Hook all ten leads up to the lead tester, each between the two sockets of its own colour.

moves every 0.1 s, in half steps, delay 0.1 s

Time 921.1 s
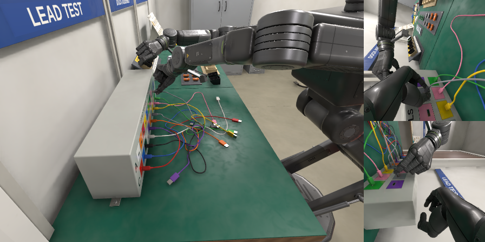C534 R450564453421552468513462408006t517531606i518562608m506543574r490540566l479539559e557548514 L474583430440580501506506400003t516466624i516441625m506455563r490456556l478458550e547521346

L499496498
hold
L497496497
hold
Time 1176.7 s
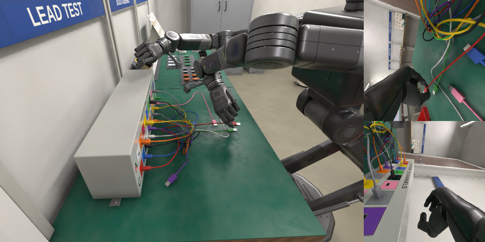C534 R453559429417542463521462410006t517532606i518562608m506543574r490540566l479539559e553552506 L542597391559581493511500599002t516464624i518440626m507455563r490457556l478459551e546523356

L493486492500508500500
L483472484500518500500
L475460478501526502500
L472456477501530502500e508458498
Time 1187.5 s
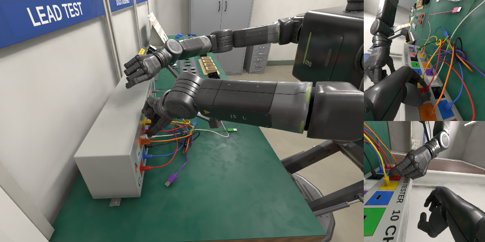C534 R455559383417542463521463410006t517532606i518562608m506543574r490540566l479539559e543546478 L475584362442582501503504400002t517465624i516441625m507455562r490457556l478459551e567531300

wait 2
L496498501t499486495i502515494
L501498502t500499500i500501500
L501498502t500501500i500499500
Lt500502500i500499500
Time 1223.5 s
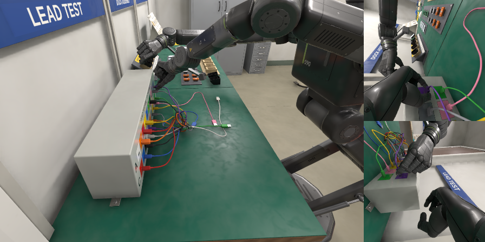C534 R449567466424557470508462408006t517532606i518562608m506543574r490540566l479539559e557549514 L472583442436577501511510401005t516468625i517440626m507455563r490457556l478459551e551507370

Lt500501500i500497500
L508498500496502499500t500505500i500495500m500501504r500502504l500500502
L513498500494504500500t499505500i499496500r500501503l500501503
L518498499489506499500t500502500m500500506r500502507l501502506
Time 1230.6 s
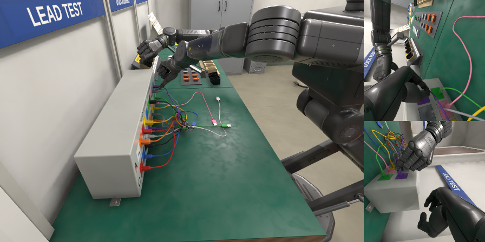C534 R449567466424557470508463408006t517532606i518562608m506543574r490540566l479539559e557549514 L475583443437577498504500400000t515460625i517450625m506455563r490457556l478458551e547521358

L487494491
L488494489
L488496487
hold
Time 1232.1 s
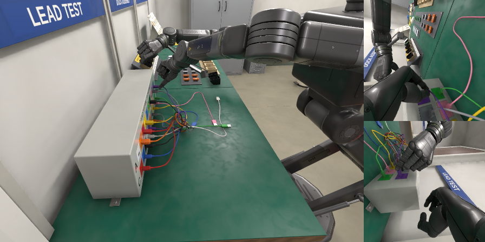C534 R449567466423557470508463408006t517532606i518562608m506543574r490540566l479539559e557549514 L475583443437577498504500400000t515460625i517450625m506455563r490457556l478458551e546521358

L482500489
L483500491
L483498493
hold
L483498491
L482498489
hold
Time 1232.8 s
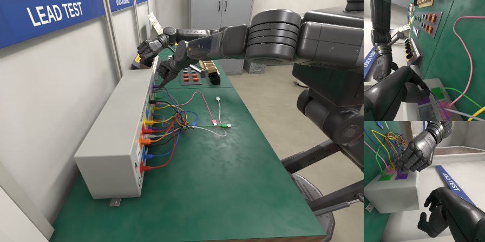C534 R450567466423557470508463408006t517532606i518562608m506543574r490540566l479539559e557549514 L475583443437578498504500400000t515460625i517450625m506455563r490457556l478458551e546522358

hold
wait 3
L491500490t502479491i503517492m500500501r500500501l500500501
L498500492t501492496i501504497m500501505r500501504l501501503
L502500493t500507499i498489500m500499507r500502508l501502507
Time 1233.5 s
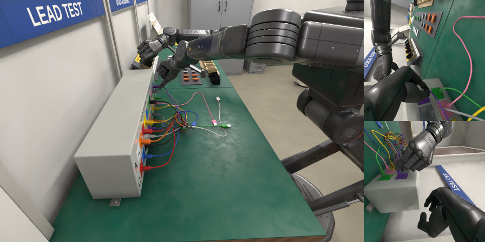C534 R449567466423557470508462408006t517532606i518562608m506543574r490540566l479539559e557549514 L475583443437577498504500400000t515460625i517450625m506455564r490457556l478458551e546522358

L506500494t500512499i498484500m500501509r500501506l500502504
L506498494t500514500i498485500m500501507r500500502
L508494498i499491500r500500502l500500502
L508488498t500503500i500498500
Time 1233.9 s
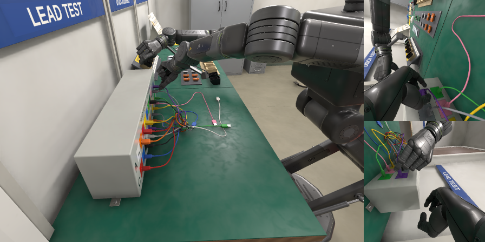C534 R449567466424557470508462408006t517532606i518562608m506543574r490540566l479539559e557549514 L475584442436577497504500400009t515470624i515436625m506456573r490459563l478461556e547520357

L508482500r500500502
L508474500r500500502l500500502
L512468498r500501501
L527464494501494502500r500501501l501500501e505474488
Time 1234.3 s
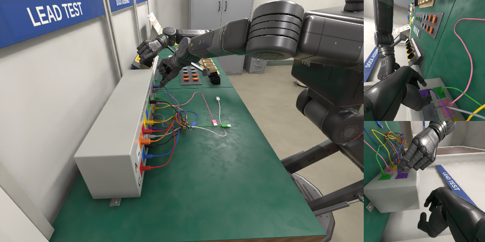C534 R449567466424557470508463408006t517532606i518562608m506543574r490540566l479539559e558549515 L476580442436577498504500400013t515473624i515433625m506457574r490459566l478461559e547518356

L543460491499488504500e507466483
L555464488499478504500
L559470486499472504500
L556484485499466502500
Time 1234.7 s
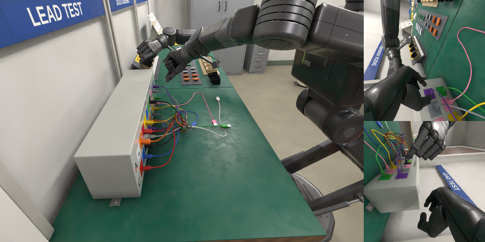C534 R449567466424557470508463408006t517532606i518562608m506543574r490540566l479539559e558549514 L485573440435575491514500401013t515473624i515433625m506457574r490460566l479461560e549512353

L550492485501464502500
L548496486500464500500
L547496484500464500500
L549496483500466500500
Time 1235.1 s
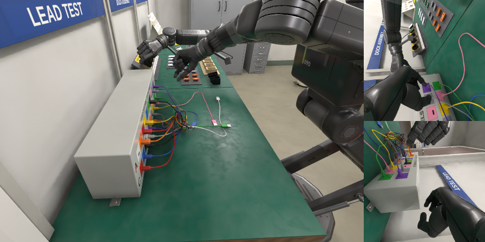C534 R449567466424557470508462408006t517532606i518562608m506543574r490540566l479539559e558549514 L495572437438575475537500407013t515473624i515433625m506457574r490460566l479461560e549509353

L547498484500466500500
L542498485500470500500e504488528
L534500488498474501500e505488530
L520498492
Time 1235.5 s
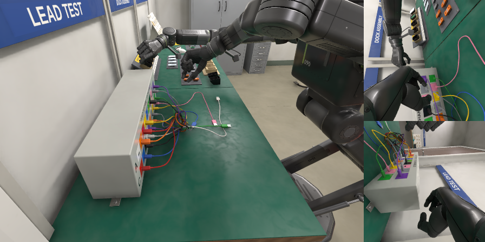C534 R449567466424557470508462408006t517532606i518562608m506543574r490540566l479539559e558549514 L503571433445575462557501418013t515473624i515433625m506457574r490460566l479461560e550507357

hold
hold
hold
Lt500501501i499498501
Lt500509502i499489502
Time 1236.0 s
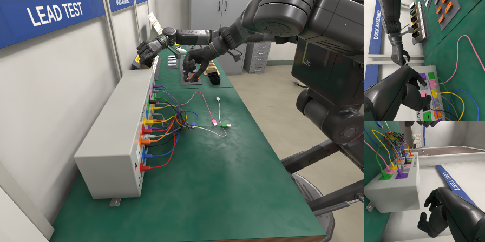C534 R449567466424557470508463408006t517532606i518562608m506543574r490540566l479539559e557549514 L505571433446574460560500420013t515473624i515433625m506457574r490460566l479461560e550506359

Lt500522502i499475502
Lt500532499i500468498
Lt500529497i501474496
hold
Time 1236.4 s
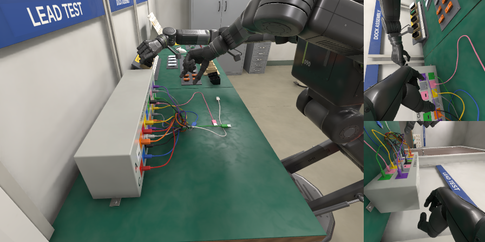C534 R449567466424557470508462408006t517532606i518562608m506543574r490540566l479539559e558549514 L505571433446574460560500420055t515500626i514404626m506457574r490460566l479461560e550506359

hold
hold
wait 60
L504508484502490499500t500493501i500508501
L507518469503480497500t500488501i500514501
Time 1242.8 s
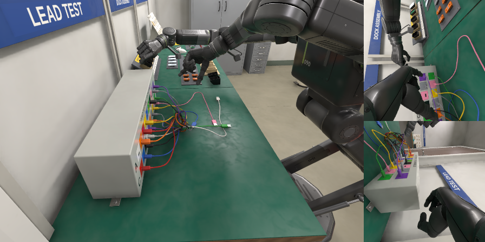C534 R449567466424557470508463408006t517532606i518562608m506543574r490540566l479539559e558549514 L505572433446574460560500420071t515512623i515395624m506457574r490460566l479461560e550506359

L509528453505470496500t500486500i500516496
L510530445505466496500t500488495i500514489
L513536440505464496500t500488488i501513483e495516489
L512536438505462496500t501488484i501511488e495516491
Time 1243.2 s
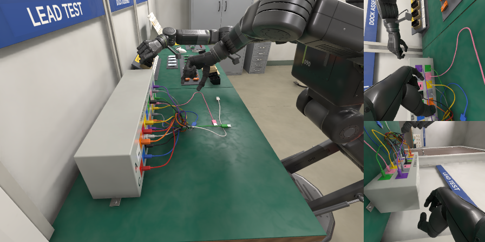C534 R449567466424557470508463408006t517532606i518562608m506543574r490540566l479539559e558549514 L506577425456577453573501432045t515496623i515415620m506457574r490460566l479461560e549509357

L507540435505462496500t501491487i501510494
L504546430505462496500t501489493i501510499
L500552425505462496500t501490498i501505500
L498554425505466496500t500495500i500503500
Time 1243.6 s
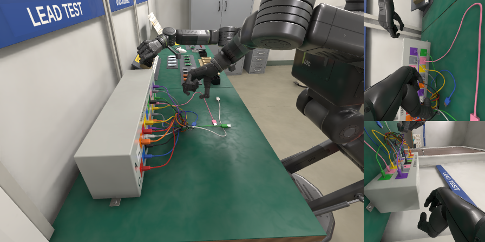C534 R449567466424557470508462408006t517532606i518562608m506543574r490540566l479539559e558549514 L508585412471579447588501453024t516482607i517429608m506457574r490460566l479461560e548513353

L498552440506474498500t500499500i500501500e495532476
L500552458504482499500
L502546479502490499500t501497500e494542494
L502540491t501497499i501505499m500500499r500500499e494552494
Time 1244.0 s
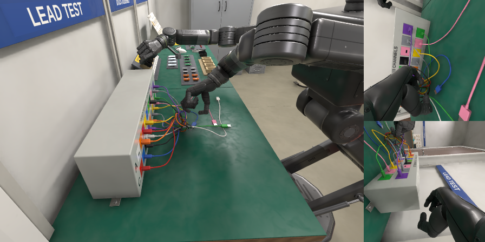C534 R449567466424557470508463408006t517532606i518562608m506543574r490540566l479539559e558549514 L508597400483582445596500471017t517477607i517432608m506457574r490460566l479461560e547520348

L501524498t500499500i500501500m500499500r500499500e496538495
L501508498500500500500t500497499i500503499r500500499
Lt500499500i500498500r500500501
Li500498500
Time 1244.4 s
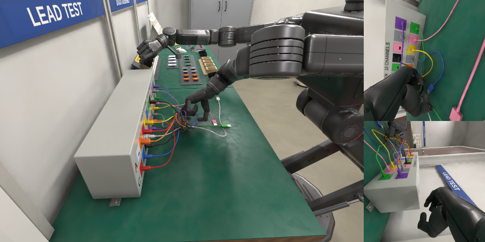C534 R449567466424557470508463408006t517532606i518562608m506543574r490540566l479539559e558549514 L508602399484582445596500473014t517474606i517434607m506456574r490460566l479461560e546527347

hold
Lt500501500m500501500
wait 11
L504506499500504500500
L504514501500508500500
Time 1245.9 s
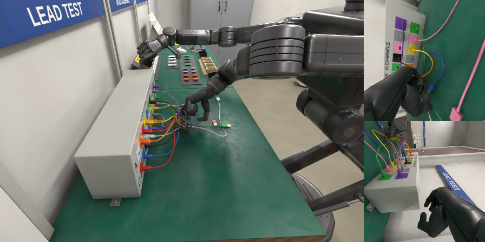C534 R449567466424557470508463408006t517532606i518562608m506543574r490540566l479539559e558549514 L508602399484582445596500472014t517474606i517432607m506457574r490460567l479461560e546527347

L504520499
L502518499
L501516498
L502512499e499522498
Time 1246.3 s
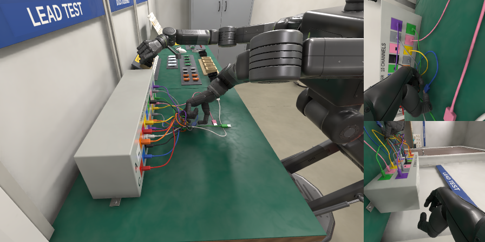C534 R449567466424557470508463408006t517532606i518562608m506543574r490540566l479539559e558549514 L509606399483582445595500469014t517474606i517432607m506457574r490460567l479461560e546529347

L501508498e500526492
L501506498e501524489
hold
hold
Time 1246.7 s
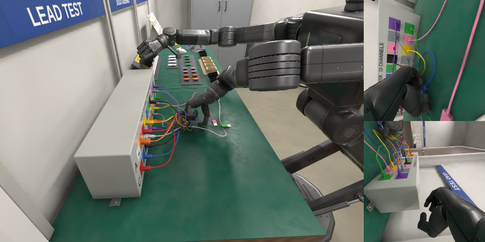C534 R449567466423557470508463408006t517532606i518562608m506543574r490540566l479539559e558549514 L508608399482582446595500469014t517474606i517433607m506457574r490460567l479461560e546533346

hold
Lt500500501i499500502
hold
Lt501495501i501504501
Lt501495500i501505500
hold
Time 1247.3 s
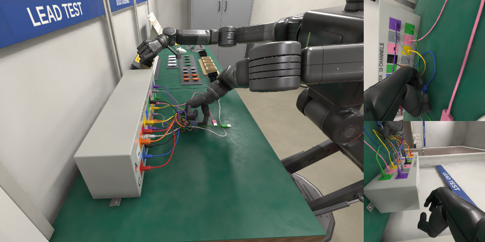C534 R449567466424557470508462408006t517532606i518562608m506543574r490540566l479539559e557549514 L508607399482582446595500469013t517473607i517434608m506457574r490460567l479461560e546533346

Li500505500
Lt500498500i500505500
hold
Lt500497500i500504500
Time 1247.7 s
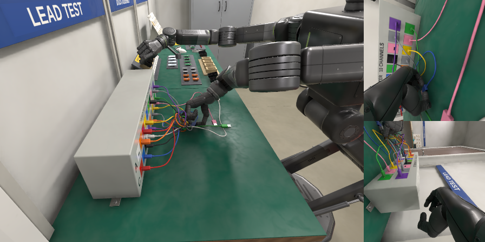C534 R449567466424557470508463408006t517532606i518562608m506543574r490540566l479539559e557549514 L508608399482582446595500469006t517469606i518439607m506457574r490460567l479461560e546533346

Lt500500499i500502499r500500499
Lt501496498i501505498m500500498r500500497l500500498
Lt502492496i502509496m500500497
Lm500500497r500500497l500500497
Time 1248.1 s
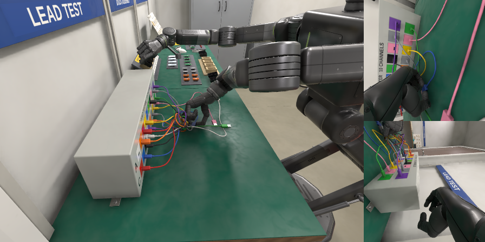C534 R449567466424557470508463408006t517532606i518562608m506543574r490540566l479539559e557549514 L508608399482582446595500469004t517467606i518440607m507457573r490460565l479460558e546533346

Lt501492497m500500497r500500497
Li501509496m500500497r500500497l501500498
Lm500500497r500500497l501499498
Lt501492496m500500497r500500497l501499498
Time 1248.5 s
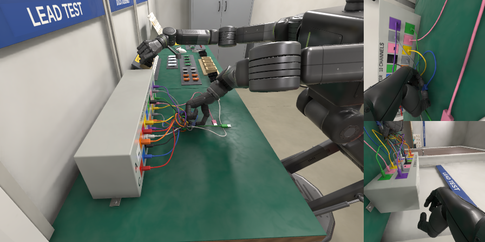C534 R449567466424557470508463408006t517532606i518562608m506543574r490540566l479539559e558549514 L508608399482582446595500469004t518467606i518440607m507457569r490460561l479460556e546533346

hold
Lm500500497r500499497l500500498
hold
L505502496i502510496m500500497l500500498
L505498496
L505492496m500499499r499499499l500499499
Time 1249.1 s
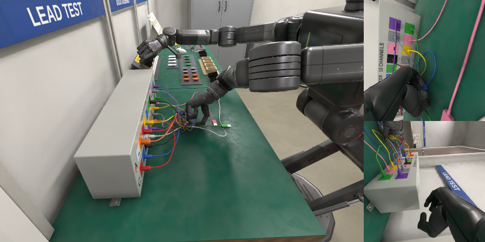C534 R449567466424557470508463408006t517532606i518562608m506543574r490540566l479539559e558549514 L508608399482582446595500469004t518467606i518440607m507457565r491459557l479460553e546533346

L504486499
L502482499t500493497i501508496m500498499r499499499
L502480499t500496498i500506497r500498499l500499499
L501480498i500505498
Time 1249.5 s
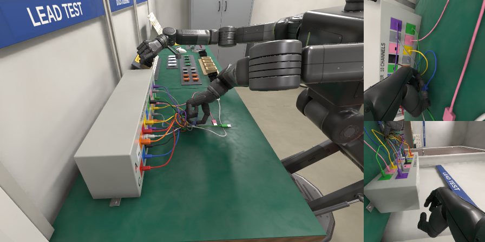C534 R449567466424557470508463408006t517532606i518562608m506543574r490540566l479539559e558549514 L509606399483582445595500469004t518467606i519440608m507456563r490458556l478459551e546532345

L501480498i501505498r500499500
L501486498m500501501l500501501
hold
hold
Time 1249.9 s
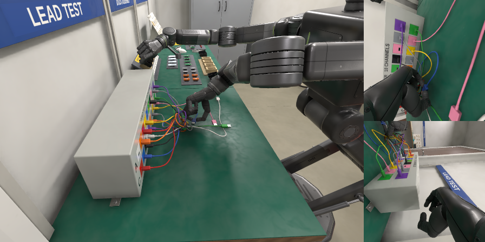C534 R449567466424557470508463408006t517532606i518562608m506543574r490540566l479539559e558549514 L508602399483582445595500469005t518467606i518440608m507455563r490457556l478458551e546530345

L502498499
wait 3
L525498499500494500500
L551498501500486500500
L570500504500482500500e497510524
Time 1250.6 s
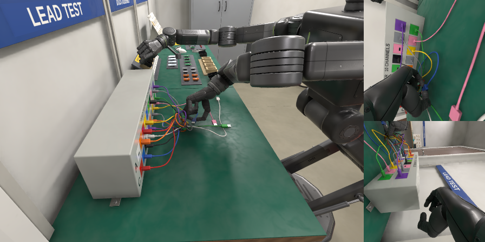C534 R449567466424557470508463408006t517532606i518562608m506543574r490540566l479539559e558549514 L510602399483582445596500470004t518467606i518440608m507456563r490457556l478459551e546530345

L573500505501480502500e497510530
L566500503500482500500
L557498503500484500500t500495498i501506497
L549500504500488500500t500496498m500499499l501499499
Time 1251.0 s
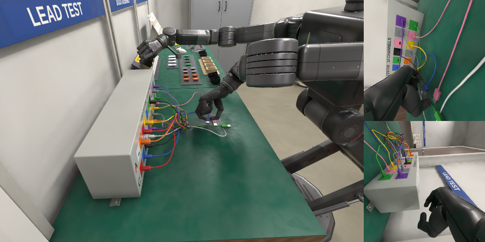C534 R449567466424557470508462408006t517532606i518562608m506543574r490540566l479539559e558549514 L523603400490582444598500483004t518467606i518440608m507456563r490457556l478459551e546532349

L545500503500490500500i501505498l501500500
L541500504500492500500
L541500504500494500500m500500501e499494525
L539500505500494500500e499478532
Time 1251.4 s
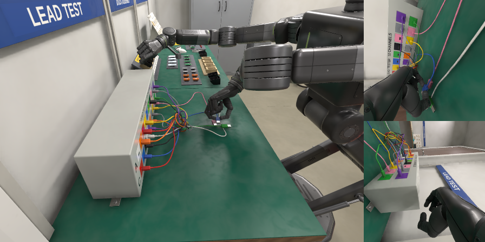C534 R449567466424557470508463408006t517532606i518562608m506543574r490540566l479539559e558549514 L532603401494582443599500490005t518467606i518440608m507455563r490457556l478459551e546535353

L532498503499494498500e501472531
L511498503499492498500e501484518
L490496501500490500500e501494510
L477498499500488500500
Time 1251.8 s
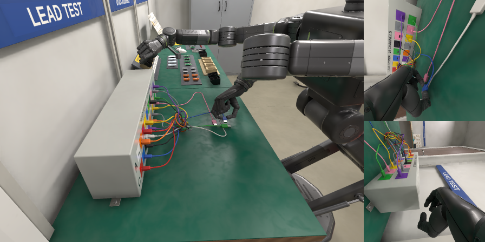C534 R449567466423557470508463408006t517532606i518562608m506543574r490540566l479539559e558549514 L538603402497582443600500494005t518467606i518440608m507455564r490457556l478459551e546531358

L475498499500488500500
L475496499500490500500
L477496499500490500500
L477496499500490500500
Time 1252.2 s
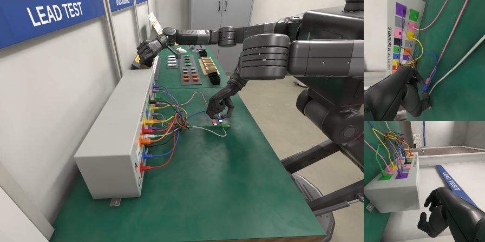C534 R449567466424557470508463408006t517532606i518562608m506543574r490540566l479539559e557549514 L533603402501582443600500502005t518467606i518440608m507455564r490457556l478459551e546532358

L479496500501490502500
hold
L498498499
L501498498
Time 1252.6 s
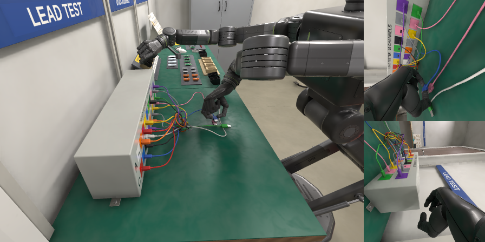C534 R449567466424557470508463408006t517532606i518562608m506543574r490540566l479539559e558549514 L529603403505582443600500508005t518467606i518440608m507455564r490457556l478459551e546532359

hold
hold
L501506498
L501512498
L501516498
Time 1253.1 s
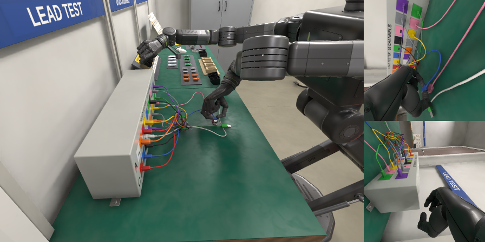C534 R449567466424557470508463408006t517532606i518562608m506543574r490540566l479539559e558549514 L529604402504582443600500508005t518467606i518440608m507455564r490457556l478459551e546532359

L502512499e500516500
L502506499e499514498
hold
Li501506497
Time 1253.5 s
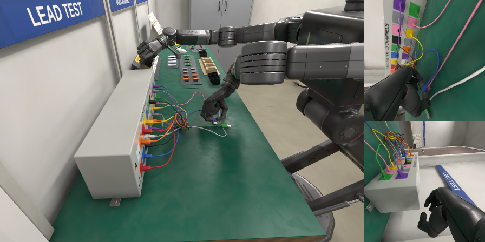C534 R449567466424557470508462408006t517532606i518562608m506543574r490540566l479539559e557549514 L529606402504582443600500508005t518467606i518440608m507455564r490457556l478459551e546535359

Lt501495498i501507496m500500499
Lt501494498i501508496
Lt501493497i502509495
Lt501492496
Lt501491496i502510495
Lt500495498i500505497
Lt499500500i499500500
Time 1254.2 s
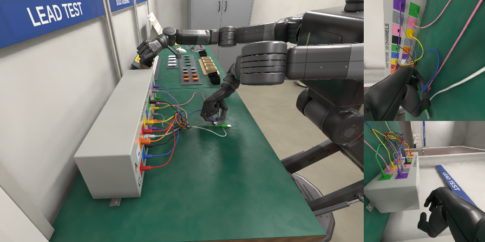C534 R449567466424557470508463408006t517532606i518562608m506543574r490540566l479539559e557549514 L529606402504582443600500508005t518467606i519440608m507455563r490457556l478459551e546535359

Lt500501500i500499500
Lt500502500i500498500
Lt501503500i500498500
Lt500504501i499497500
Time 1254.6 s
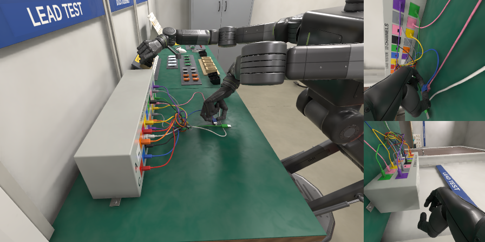C534 R449567466424557470508462408006t517532606i518562608m506543574r490540566l479539559e557549514 L529606403504582443600500508007t517469606i518438608m507455563r490457556l478459551e546535359

Lt500506501i499494500m500501504r500502503l500501502
Lt499504500m500502507r500501503l500502505
Lm500502507r500502507
Lm500500506
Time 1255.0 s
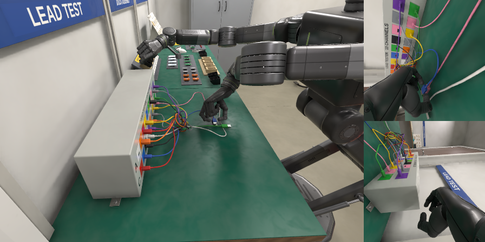C534 R449567466424557470508462408006t517532606i518562608m506543574r490540566l479539559e558549514 L529606402504582443600500508015t517474607i517433608m507456568r490458559l478460555e546535359

Lm500500505r500500503l501500502
Lr500500502
Lr500500502l501500502
L502496499
L502494499l500500502
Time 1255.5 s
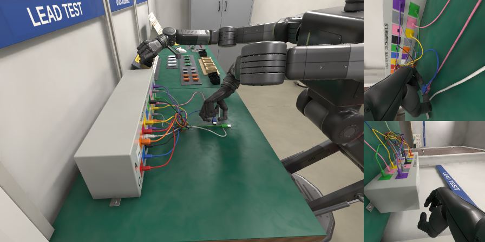C534 R449567466424557470508463408006t517532606i518562608m506543574r490540566l479539559e558549514 L529606402504582443600500508015t517474606i517432608m507457574r490459564l479461557e546535359

L501490498r500501501
L501486498
L501484498e501482502
L504482499e501476504
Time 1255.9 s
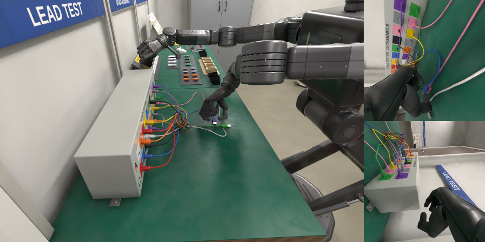C534 R449567466424557470508462408006t517532606i518562608m506543574r490540566l479539559e558549514 L529604402504582443600500508015t517474606i517432608m507457574r490460566l478461559e546535359

L504482499
L502486499
hold
L501496498
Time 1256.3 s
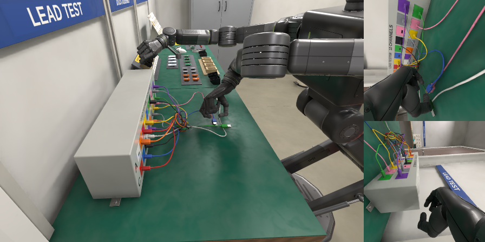C534 R449567466424557470508463408006t517532606i518562608m506543574r490540566l479539559e558549514 L529601403504582443600500508015t517474606i517432608m507457574r490460566l478461560e546531359

hold
hold
hold
L501490498
L501484498
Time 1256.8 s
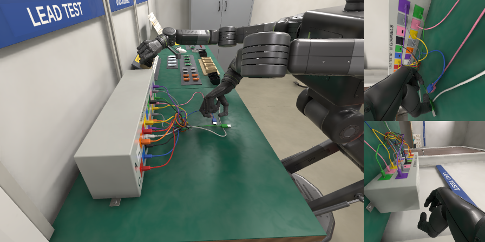C534 R449567466424557470508462408006t517532606i518562608m506543574r490540566l479539559e558549514 L529601402504582443600500508015t517474606i517432608m507457574r490460566l478461560e546531359

L501486498
hold
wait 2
L502498499t501502504i499496505
Lt501512514i498485515
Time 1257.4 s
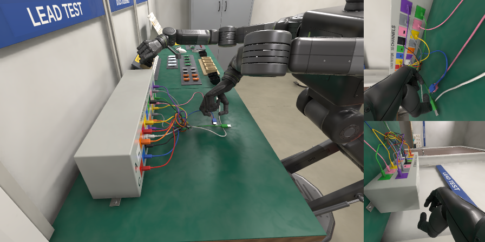C534 R449567466424557470508463408006t517532606i518562608m506543574r490540566l479539559e558549514 L529599402504582443600500508015t517474606i517432608m507457574r490460566l478461560e546530358

Lt501525517i498471516
Lt498531511i499469508
Lt498524503
hold
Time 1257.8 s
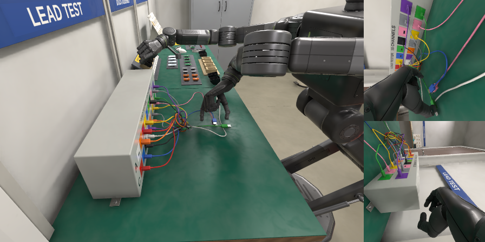C534 R449567466424557470508463408006t517532606i518562608m506543574r490540566l479539559e558549514 L529599402504582443600500508061t517503624i514398625m507457574r490460566l478461560e546530358

Lt499506499
hold
Li501500500
hold
hold
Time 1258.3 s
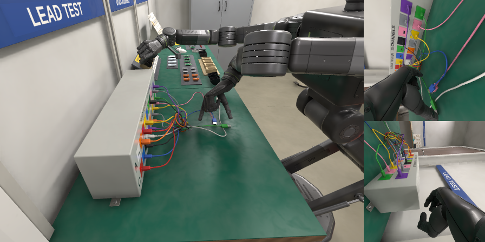C534 R449567466424557470508463408006t517532606i518562608m506543574r490540566l479539559e558549514 L529599402504582443600500508071t515512623i515395624m507457574r490460566l478461560e546530358

hold
L501488504498506499500t500494501i500502500
L501480510498512499500t500488502i500507501
L500478513498512501500t500484501i500511500
